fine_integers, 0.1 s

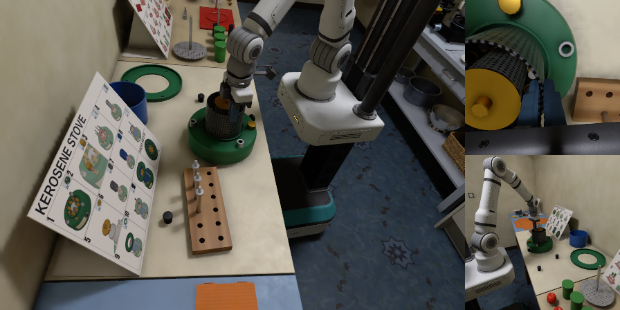R 454 211 157, 0 0 -100, -11 99 0, 3. Base. Camera 683 846 722, -25 -63 -73, -96 23 13
45436,21073,15721,-1675,31363,-14,315,0,0,0

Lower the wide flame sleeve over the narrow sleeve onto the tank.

45453,21040,15722,-1667,31352,-19,1315,0,-1,0
